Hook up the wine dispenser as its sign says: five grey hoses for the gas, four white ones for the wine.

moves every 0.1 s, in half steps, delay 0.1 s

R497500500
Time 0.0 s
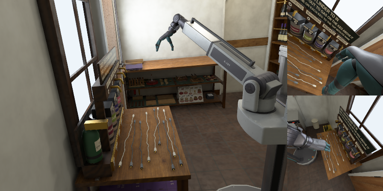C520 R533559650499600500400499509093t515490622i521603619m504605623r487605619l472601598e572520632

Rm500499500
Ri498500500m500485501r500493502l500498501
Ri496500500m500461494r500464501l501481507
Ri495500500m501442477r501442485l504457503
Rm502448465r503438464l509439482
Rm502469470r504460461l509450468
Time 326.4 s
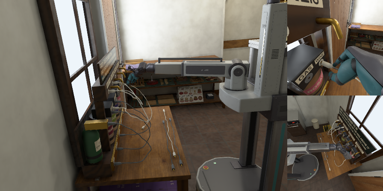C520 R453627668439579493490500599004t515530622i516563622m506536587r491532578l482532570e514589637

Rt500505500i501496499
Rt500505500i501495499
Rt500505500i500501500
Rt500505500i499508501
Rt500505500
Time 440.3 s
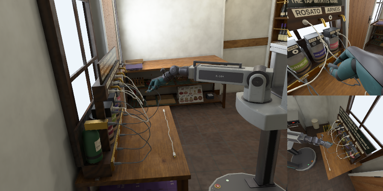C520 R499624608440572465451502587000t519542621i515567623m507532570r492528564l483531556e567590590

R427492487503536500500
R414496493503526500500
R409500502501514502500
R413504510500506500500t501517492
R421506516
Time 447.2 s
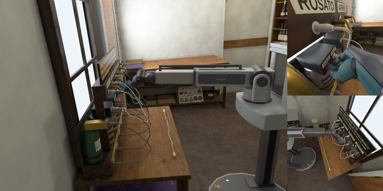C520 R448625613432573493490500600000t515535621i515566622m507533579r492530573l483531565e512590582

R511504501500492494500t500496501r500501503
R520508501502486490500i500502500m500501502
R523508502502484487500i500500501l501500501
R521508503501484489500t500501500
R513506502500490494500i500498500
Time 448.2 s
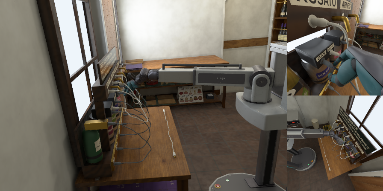C520 R454627613439578486478500597012t515526622i516568623m506536587r492531578l482532570e517589586

R501496502t500502500
R501496502t500505500i500498500
Rt500505500
Rt500505500i500497500
Rt500505500i500496500
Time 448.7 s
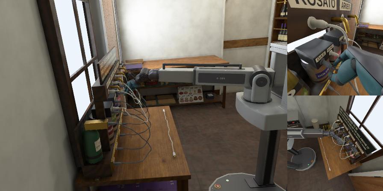C520 R455626613439578486478500597007t515530622i516567623m506536587r492531578l482532570e518589586

Rt500505500
Rt499504500i500496499
Rt500504500i501495499
Rt500504500
Rt500504500i500503501
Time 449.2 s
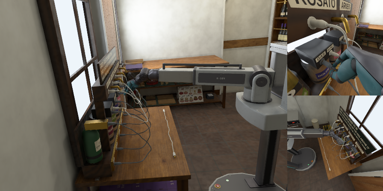C520 R455626613439578486478500597000t515536622i516561622m506536587r492531578l482532570e518589586

Rt500504500
Rt500505500i499503501
Rt500505500i500498500
Rt499506499i500496499
Rt500506499i501495499
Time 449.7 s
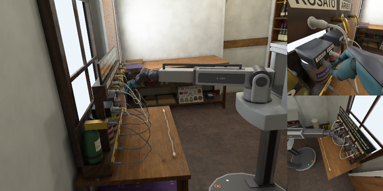C520 R455626613439578486478500597000t515540623i516563622m506537587r492531578l482532570e518589586

Rt499507499
Ri499507501
Rt500507498
Rt501511495i500498500m500498498
Rt502522489i503483496m500498496r500499497l501500497
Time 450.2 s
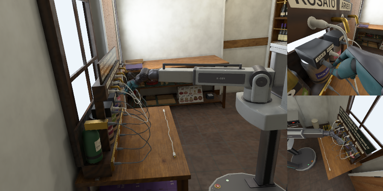C520 R455626613439578486478500597000t516541624i515566623m506538588r492531578l482532570e518589586

Rt499503499i500501500m500498499r499500500l500500501
Rt499506497i500496499l500500501
Rt501517491i502483495m501498497r500500498l501500499
Rt503529483i505470489m501498496r500499496l502499496
Rt503531481i506469487
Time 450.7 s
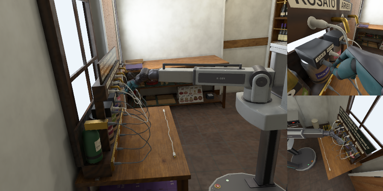C520 R455626613439578486478500597000t517545621i516560622m506537586r491531577l482532569e518589586

Rt503528484i505475490m500498496r500499496l502500496
Rt502524487i504478492m500498496r500499496l502500496
Rt501520490i503483494m500498496r500499496
Rt502523488i504479493m500498496r500499496l501499496
Rt502527485i504475490m501498496r500499496l500499496
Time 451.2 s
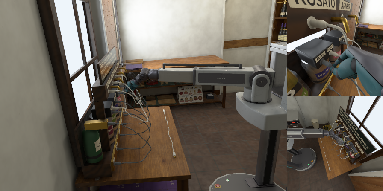C520 R455626613439578486478500598000t517546621i516559622m506537583r492529571l484531562e518589586

Ri504475490r500499496
Rt502531482i504471487m501499496r500499496l500500498
Rt502532481i504470486r500500496l500501498
Rm500499496
Rm500499496
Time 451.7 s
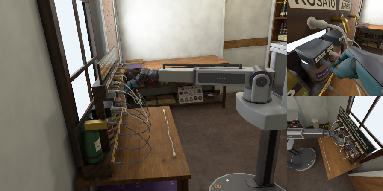C520 R455626613439578486478500598000t517547621i516560622m506537581r492528566l483530558e518589586

R494502500r500501497
R492502499
R486502499m501499496
R479502497
R473502497
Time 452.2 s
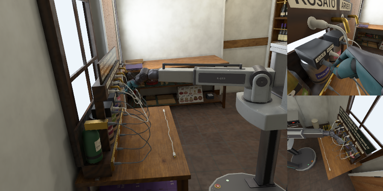C520 R454626613440579487478500598000t517547621i516560622m506537580r492529564l483531557e517589586

R468504496m500499496
R468504496
R475500495500498500500m500499496
hold
hold
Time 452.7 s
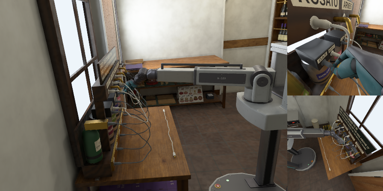C520 R453626613441579487478500598000t515547621i516559622m506537579r492529564l483531557e514589586

hold
R483500496t505530482i506470487
R490500498501500502500t504519489i504479492m501499499r500500502l500500502
R496498498500500500500t501496498i501497499m501499501r499501507l500500509
R500498500t500479501i499510501m500499504r499502512l499501509
R503496500t500477501i499512501m500500504l500501511
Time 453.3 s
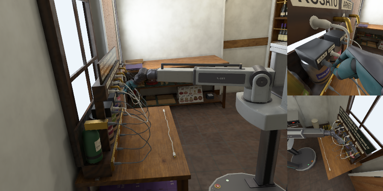C520 R453626613441579487479501598000t515544621i516560622m506537579r492529569l483531561e515588586

R504496499t500479500i499513501m500500505r500502506
R506500500t500491500m500500502r500501503l500501505
R506502500t500498500m500500501
Ri500499500m500500501
Ri500498500
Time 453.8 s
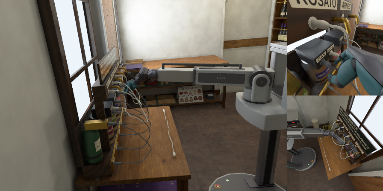C520 R454626613440579486478500598017t515523622i515573623m506537584r491531578l482532570e517588586

R500500500t500501500i500497500
Rm500500501
Rm500500501
Rm500500501
R510496499m500500501
R529488493
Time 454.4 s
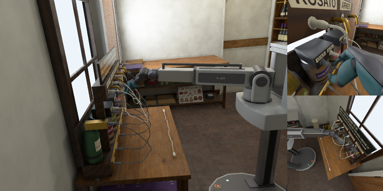C520 R454626613440579487478500598014t515524622i515570623m506537586r491531578l482532570e517588586

R553482488
R573480484
R589480481500498500500
R599486480500494500500
R591494489498484501500
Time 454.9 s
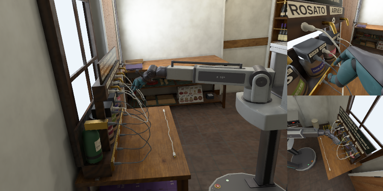C520 R471621610440579486478500598014t515524622i515570623m506537586r491531578l482532570e533584582

R571500502500472503500
R552504511500464506500
R543506516500462506500
R537506518500462506500
R536508517498462507500
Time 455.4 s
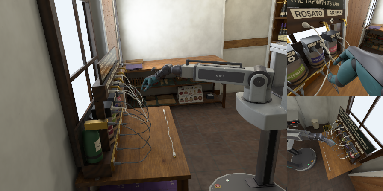C520 R490621609443577471454499589014t515524622i515570623m506537586r491531578l482532570e557586590

R534508515497462505500
R535510509498462504500
R534516499497462505500
R534524487497462505500
R532536470498462504500
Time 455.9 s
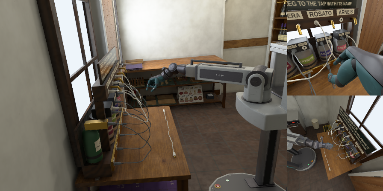C520 R501623612452573451426497567014t515524622i515570623m506537586r491531578l482532570e567590605

R529548451497462503500
R526558435496464501500
R524564424497468500500
R521564418497472500500
R517564416497474500500
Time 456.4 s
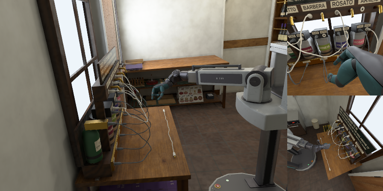C520 R510637597469570435408495539014t515524622i515570623m506537586r491531578l482532570e571603606

R516566417499476498500
R516566415499474498500
R517564416499474498500
R517564416499476498500
R517564416499476498500
